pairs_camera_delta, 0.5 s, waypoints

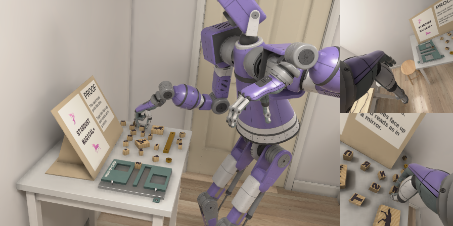R -135 61 1625, -8 91 40, -97 -16 18, 11, tips 15 28 124, 15 65 126, 7 43 74, -10 40 66. L 227 20 952, -8 91 40, 98 -1 21, 96, tips 15 12 123, 21 -106 124, 4 -106 125, -13 -107 122. Base. Camera 747, 8 -91 -40

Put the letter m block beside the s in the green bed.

R: position x=+1 y=-12 z=-5 grip=-11 thumb thumb_x=+1 thumb_y=+11 thumb_z=-3 index index_x=+2 index_y=-12 index_z=-4 middle middle_x=+0 middle_y=+0 middle_z=-3 ring ring_x=+0 ring_y=+0 ring_z=-3 | L: position x=+0 y=+0 z=+0 index index_x=+0 index_y=+0 index_z=+0 middle middle_x=+0 middle_y=+0 middle_z=+0 | base forward=+0 left=+0 turn_left=+0.0
